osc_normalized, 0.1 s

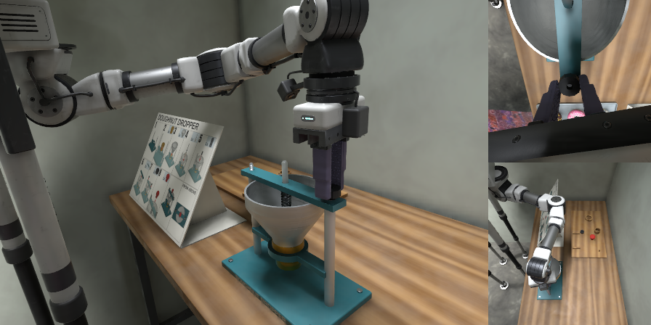R 370 -566 224, -1 1 -100, 100 -6 -1, 28. Base. Camera -11 -739 399, 72 62 -31, 63 -77 -8

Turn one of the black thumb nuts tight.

[0.000, 0.000, 0.000, 0.000, 0.000, 0.000, 0.27, 0.000, 0.000, 0.000]
